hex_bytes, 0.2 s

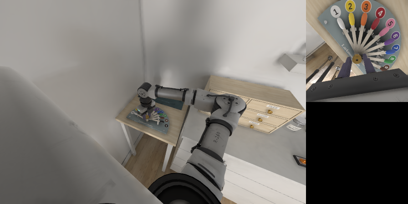R -41 552 430, 0 100 0, 73 0 68, 34. Camera 1417, 0 70 72, 100 0 0

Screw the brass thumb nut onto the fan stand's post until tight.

800800800800800800FF8
